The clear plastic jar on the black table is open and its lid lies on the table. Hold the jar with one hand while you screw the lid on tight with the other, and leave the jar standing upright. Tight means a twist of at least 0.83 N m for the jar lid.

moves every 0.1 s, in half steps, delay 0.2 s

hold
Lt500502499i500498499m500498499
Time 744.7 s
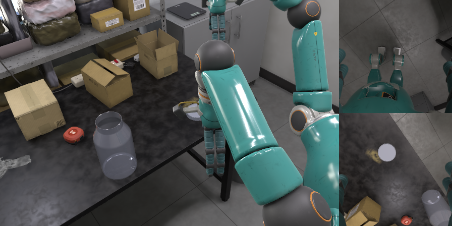C541 R527625488499600500506500400126t500425646i512574647m488574647e591604475 L514638376499600500494499600126t500575645i512426647m488426647e538610312

Lt500510494i500490495m500490495
Lt500519488i500480489m500480489
Lt500523483i500476484m500476484
Lt500518485i500481486m500481486
hold
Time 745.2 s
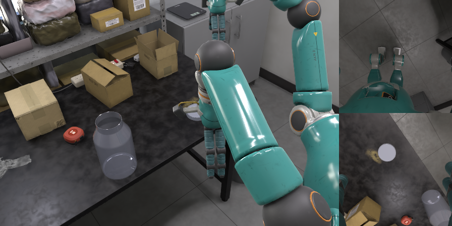C541 R527625488499600500506500400126t500425646i512574647m488574647e591604475 L514638376499600500494500600126t500592635i512409637m488409637e538610312

hold
hold
Rt500501500i500499500m500499500 Lt500499500i500501500m500501500
R500502500500496500500t500505500i500495500m500495500 L497502501503498499500t500491508i500506503m500506503
R499506502500490500500 L495506502506494496500t500489510i500506503m500506503
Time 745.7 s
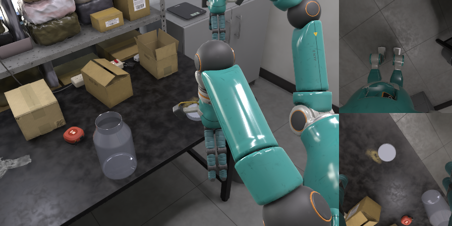C541 R527625488499600500506500400126t500425646i512573647m488573647e591604475 L514638376499600500494499600126t500602626i512401631m488401631e538610312

R497512503500482500500t500504500i500496500m500496500 L490510502511488494500t500493506i500506503m500506503
R494518504500472500500i500499500m500499500 L483514504518482493500t500495504i500505503m500505503
R493526506500462500500t500507502i500495501m500495501 L478520506525476489500i500503502m500503502
R492532508500454500500t500501500i500499500m500499500 L473526508530470487500t500494504i500505503m500505503
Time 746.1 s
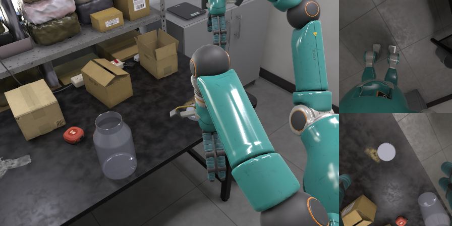C541 R526628488499600500519500402120t500431646i512568647m488568647e591606477 L512640377503600509485492599126t500592634i512409635m488409635e536612309

R490540509500446500500t500507502i500494502m500494502 L467532512535466485500t500499501i500500501m500500501
R487544510500442500500t500500499i500499500m500499500 L464538513538464484500t500494504i500505503m500505503
R486550511500440500500t500506501i500495501m500495501 L459544515538462482500t500499501i500500501m500500501
R485556513500440500500t500496498i500503498m500503498 L453546517540462483500t500502499i500499500m500499500
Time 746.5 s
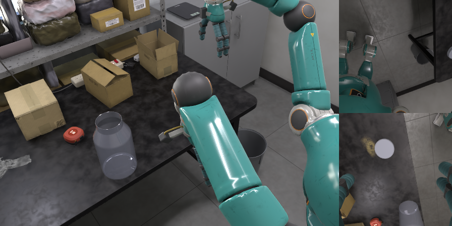C541 R524636490499600500554500416111t500436647i512564648m488564648e591612484 L505647380508594534461471587126t500588637i512411637m488411637e532620298

R485562515500438500500e500530526 L450550520540462483500i500498499m500498499
R485564515500440500500e500524520 L448552519540462483500
R485562513500440500500e498526519 L448554519538462482500
R485564515500440500500t500499500i500501500m500501500e499518513 L450554520538462484500
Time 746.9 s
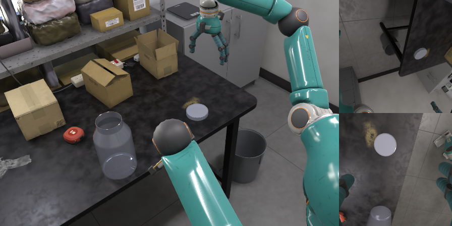C541 R521649493499600499585500448116t500433645i512566647m488566647e590619490 L495657385506578562434456561126t500590636i512411637m488411637e528633287

R485564515500440500500e500514511 L451552522540462485500
R487562514502440501500 L451552522540462483500
R486564511502438501500 L451554522540462483500
R486564511500438500500 L450554524540462485500
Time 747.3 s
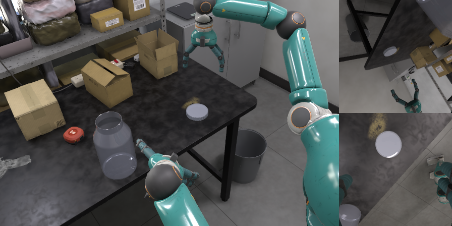C541 R518662497499600500600501490119t500432645i512567646m488567646e590623493 L484668390494557582416453527126t500590636i512411637m488411637e526646279

R488564512500440500500 L449550526540462485500e496544494
R489564510500440500500 L451548531540462483500e492540509
R492564509500440500500 L452544536538462482500
R492564508500440500500 L455544539538462482500
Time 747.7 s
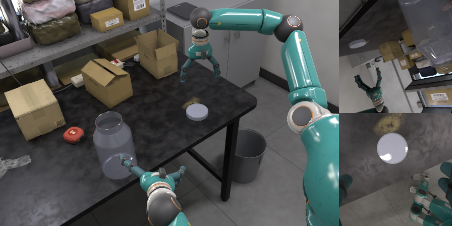C541 R515676499500600500594500535119t500432645i512567646m488567646e589628496 L472678396475533591408462489126t500590636i512411637m488411637e525657278

R493560506500440500500 L456536540538462484500
R496554505500444500500 L462528538537464486500
R496548505500450500500 L465522535532468488500
R497542503500458500500 L470522533527472488500
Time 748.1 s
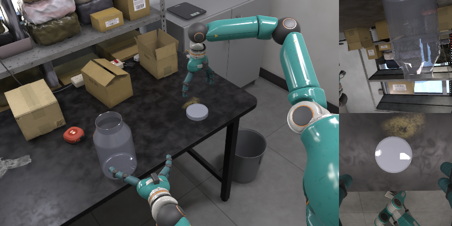C541 R514689501500600500570500571119t500432645i512567646m488567646e588630497 L463686404454512588412482457126t500590636i512411637m488411637e521657289

R500536500500466500500 L474516530522476490500
R500532500500474500500 L480514526516482494500
R500524500500482500500 L484508521511488496500
R500520500500490500500 L488506517508492497500
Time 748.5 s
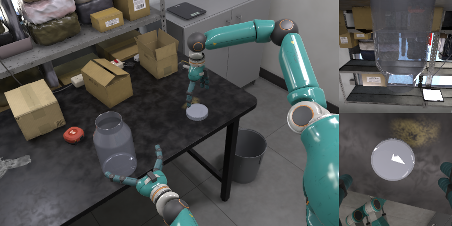C541 R513698501500600500549500587119t500432645i512567646m488567646e587631497 L457689410440502580420497440126t500590636i512411637m488411637e519661300

R502512501500496500500 L491504511
R500508500 L495504507
L497500503
hold
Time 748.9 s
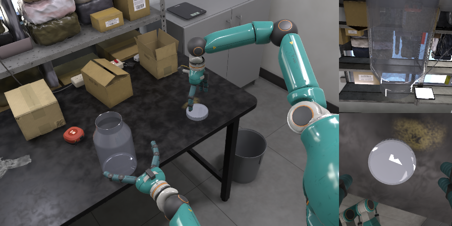C541 R513701501500600500545500589119t500432645i512567646m488567646e587632498 L455690413438500578422500438126t500590636i512411637m488411637e519664303

hold
hold
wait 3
R500512496t500506500i500495500m500495500 L488500512t500494504i500506504m500506504
R499526493 L473500527
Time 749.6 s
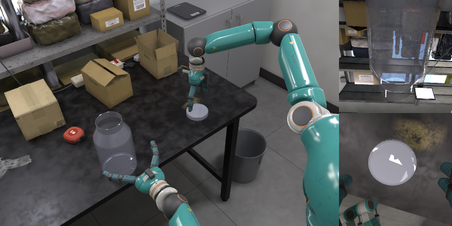C541 R513701501500600500545500589119t500432645i512567646m488567646e587632498 L454690413438500578422500438126t500590636i512411637m488411637e519664303

R497544492i500495500m500495500 L461502544t500494504
R497554492t500502500i500495500m500495500 L453502553t500495503i500505503m500505503
R499552493t500501500i500495500m500495500 L455500552t500496503i500504503m500504503
R499540497t500502500i500495500m500495500 L464500543t500496503i500504503m500504503
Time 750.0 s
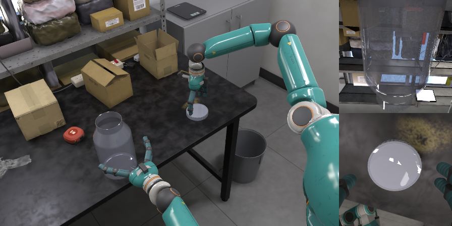C541 R513709499500600500545500589106t500438646i512561647m488561647e585633498 L447690422438500578422500438126t500584640i512417641m488417641e519669314

R500528500t500503500i500495500m500495500 L475502528t500496502i500504503m500504503e510520548
R500518500t500503500i500495500m500495500 L484502517t500495502i500506503m500506503e508510532
Rt500503500i500495500m500495500 Lt500496502i500507503m500507503e505506513
Rt500504500i500495500m500495500 Li500507502m500507502
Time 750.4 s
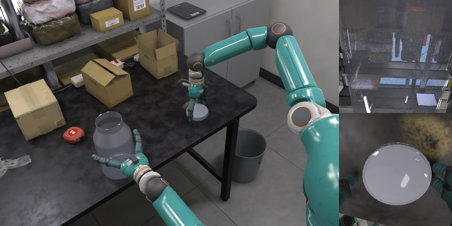C541 R513716499500600500545500589097t500441646i512555646m488555646e584635499 L441690429438500578422500438126t500578644i512422645m488422645e521674324

Rt500504500i500495500m500494500 Lt500498501
Rt500504500i500495500m500494500 Lt500497501i500506500m500506500
Rt500504500i500494500m500494500 Lt500496501i500505500m500505500
Rt500501500i500499500m500499500 Lt500496500i500504500m500504500
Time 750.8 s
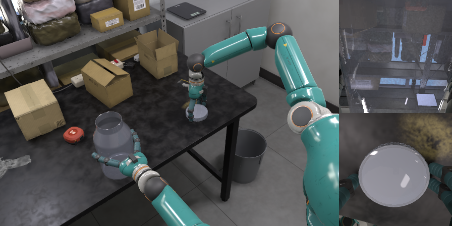C541 R513716499500600500545500589088t500444646i512550646m488550646e583634499 L441690429438500578422500438126t500575645i512430647m488430647e522675325

Lt500496500i500505500m500505500
Lt500497501i500503501m500503501
Lt500491504i500507502m500507502
Lt500483505i500512503m500512503
Lt500482505i500514503m500514503
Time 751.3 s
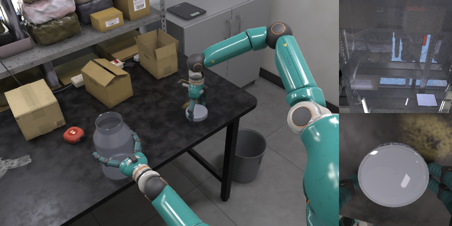C541 R513716499500600500545500589088t500444645i512549646m488549646e584634499 L441690429438500578422500438122t500573645i512434647m488434647e522675325

Lt500482504i500515503m500515503
Li500516503m500516503
R500494500
R500486500
R500470500500496500500 L500494500
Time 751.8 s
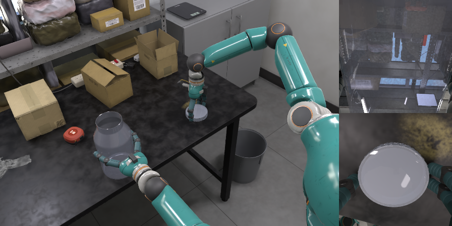C541 R513716499500600500545500589088t500444645i512549646m488549646e584634499 L441690429438500578422500438118t500569647i512434647m488434647e522675325

R500456500500490500500e512496499 L501490503
R500438500500480500500e515496500 L509486508
R499424502500472500500 L519486517
R499408502500462500500 L530486526
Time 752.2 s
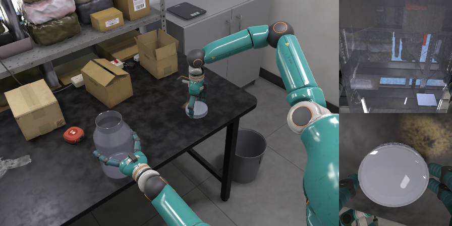C541 R513708499500600500540500591088t500444645i512549646m488549646e586633498 L441689429438500578422500438118t500569647i512434647m488434647e521673325

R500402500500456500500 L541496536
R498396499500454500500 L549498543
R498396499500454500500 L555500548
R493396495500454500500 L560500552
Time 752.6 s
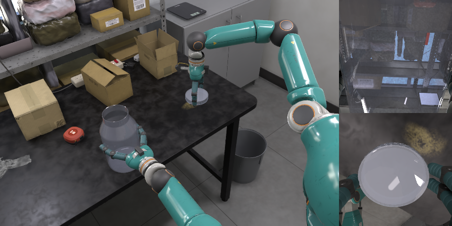C541 R513689499500600500513500599088t500444645i512549646m488549646e587632498 L448687435438500578422500438118t500569647i512434647m488434647e522667328

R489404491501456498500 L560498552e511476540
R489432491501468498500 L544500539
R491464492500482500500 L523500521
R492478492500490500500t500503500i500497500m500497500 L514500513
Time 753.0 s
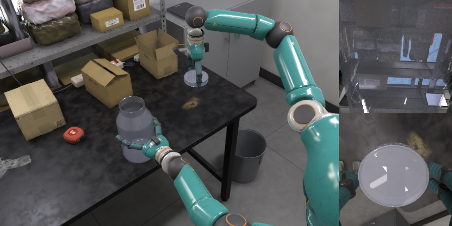C541 R511667498500600500480500598088t500444645i512549646m488549646e580636499 L460687446438500578422500438118t500569647i512434647m488434647e524663335

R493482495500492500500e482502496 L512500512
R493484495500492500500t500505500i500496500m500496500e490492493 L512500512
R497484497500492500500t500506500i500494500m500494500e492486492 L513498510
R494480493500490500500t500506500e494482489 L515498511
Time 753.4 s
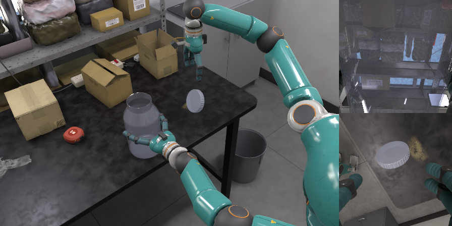C541 R510663496500600500472500596083t500446645i512547646m488547646e576637498 L464687449438500578422500438118t500569647i512434647m488434647e525663337

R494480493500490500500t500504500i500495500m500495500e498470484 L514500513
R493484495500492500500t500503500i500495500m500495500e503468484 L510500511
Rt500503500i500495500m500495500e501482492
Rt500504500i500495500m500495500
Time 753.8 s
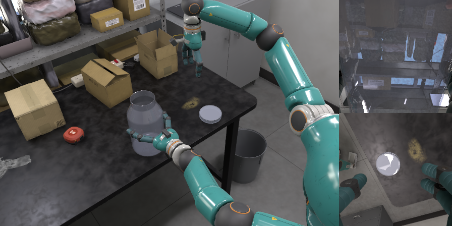C541 R509659495500600500465500594072t500453645i512541646m488541646e576632495 L467687452438500578422500438118t500569647i512434647m488434647e525662339

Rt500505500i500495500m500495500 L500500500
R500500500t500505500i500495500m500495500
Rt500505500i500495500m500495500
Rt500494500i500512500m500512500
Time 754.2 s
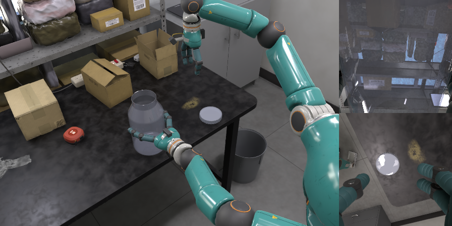C541 R508658495500600500464500593061t500457645i512536646m488536646e576631495 L467687452438500578422500438118t500569647i512434647m488434647e525662339

Rt500484500i500522500m500522500 Lt500485503
Rt500482500i500523500m500523500
hold
hold
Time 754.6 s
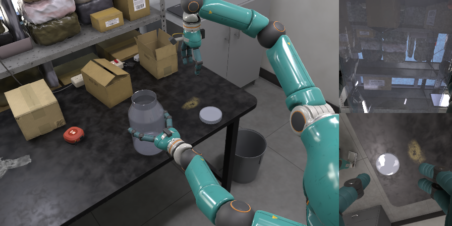C541 R508658495500600500464500593081t500450646i512548647m488548647e576631495 L467687452438500578422500438118t500569646i512434647m488434647e525662339

hold
hold
hold
hold
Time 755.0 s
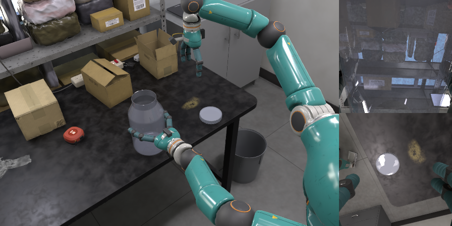C541 R508658495500600500464500593099t500442646i512557647m488557647e576631495 L467687452438500578422500438118t500569646i512434647m488434647e525662339

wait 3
R509500500t500493500i500507500m500507500e504508506 L503500503
R517500496t500491500i500510500m500510500e508516512 L505500504
R521500496t500492500i500508500m500508500e515512511 L508500508
R524500495 L509500508
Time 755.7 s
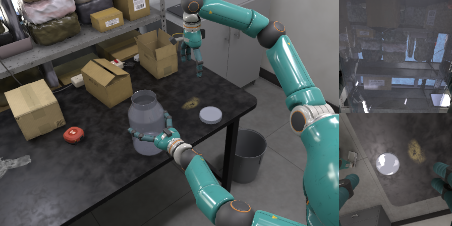C541 R510658495500600500464500593106t500438646i512561647m488561647e577633497 L467687452438500578422500438118t500569646i512434647m488434647e526662340

R528502495 L510500507
R528502495 L510498507
R537516496e557456484 L514500513
R553538493e579452478 L523500521
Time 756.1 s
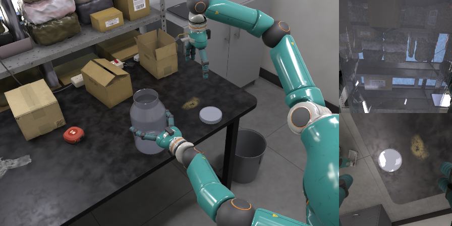C541 R515658494500600500464500593118t500432646i512567647m488567647e584629496 L469687453438500578422500438118t500569646i512434647m488434647e526662341

R558560493e580474487 L530498526
R542578494e556496496 L532498527
R519592497498498499500 L531502529
R507596499 L530502526
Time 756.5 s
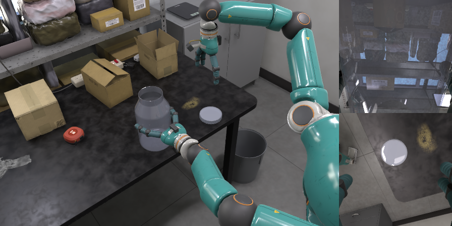C541 R525667492499600500464499593118t500432646i512567647m488567647e600624493 L474687458438500578422500438118t500569646i512434647m488434647e528662345

R503594499 L530500526
R500590500 L528502525
R500578500 L523510521
R500562500 L516516514
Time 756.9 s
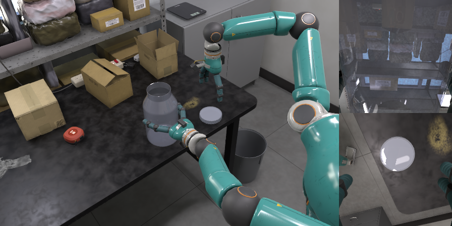C541 R527688492500600500464500593118t500432646i512567647m488567647e601624494 L481687464438500578422500438118t500569646i512434647m488434647e531662350

R500546500 L508516506
R501530498 L504510502
R500516500 L500506500
hold
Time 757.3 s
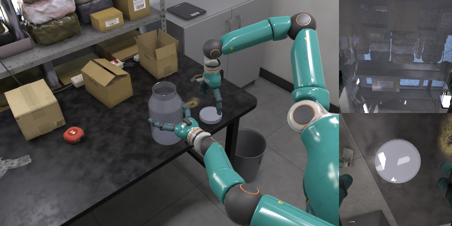C541 R527700492500600500464500593118t500432646i512567647m488567647e599625494 L484690466438500578422500438118t500569646i512434647m488434647e532665352

hold
hold
R499512502t500506500i500495500m500495500
R499526502
R501540503i500495500m500495500 L500502500
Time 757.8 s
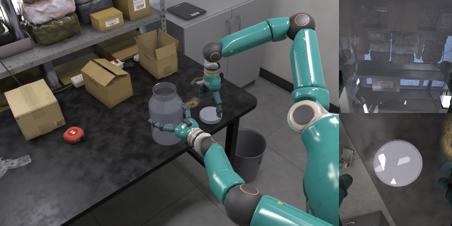C541 R526702492500600500464500593118t500432646i512567647m488567647e599625495 L483691466438500578422500438118t500569646i512434647m488434647e532665352

R501548503t500502500i500496500m500495500
R501548503t500501500i500496500m500495500
R499540502t500502500i500495500m500495500
R500526500t500503500i500495500m500495500
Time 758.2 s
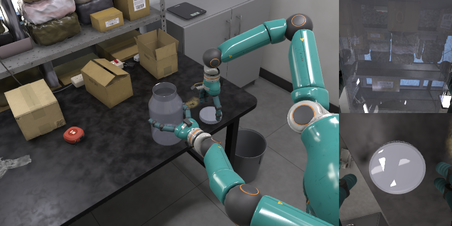C541 R527711493500600500464500593105t500438646i512560647m488560647e596627495 L483691466438500578422500438118t500569646i512435647m488434647e532665352

R500516500t500503500i500495500m500495500
Rt500503500i500495500m500495500
Rt500503500i500495500m500495500
Rt500504500i500495500m500495500
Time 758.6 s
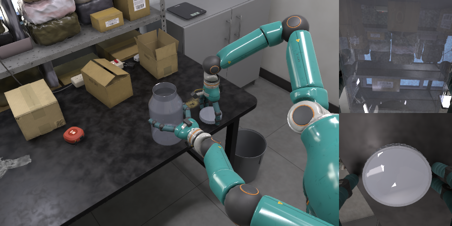C541 R527716493500600500464500593096t500441646i512555647m488554647e595627496 L483691466438500578422500438118t500570646i512435647m488434647e532665352

Rt500504500i500495500m500495500
Rt500504500i500495500m500495500
Rt500499500i500495500m500500501
Rt500501500i500499500m500499500
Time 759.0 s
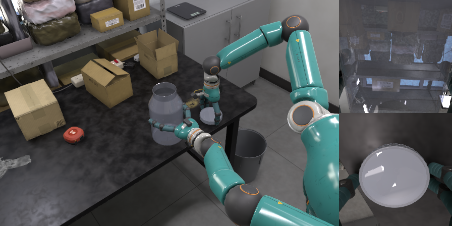C541 R527716493500600500464500593087t500445646i512548647m488549647e595627496 L483691466438500578422500438118t500569646i512435647m488434647e532665352

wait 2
R500492500
R500482500
R499464502500498500500e513500499
R499446502500496500500
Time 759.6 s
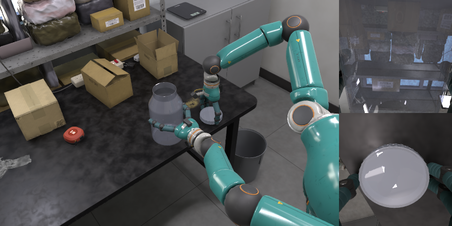C541 R527714493500600500464500593087t500444646i512548647m488549647e595627496 L483691466438500578422500438118t500570646i512435647m488434647e532665352

R499424502500490500500
R500406500500484500500
R499392502501482498500
R497384501501480498500
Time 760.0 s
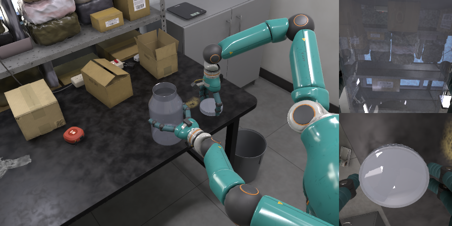C541 R526698493499600500457500590087t500444646i512548647m488549647e600625494 L483691466438500578422500438118t500570646i512435647m488434647e532665352

R494382499498478499500
R489382495498478499500
R474386489500478500500e452518514
R462396481501478498500
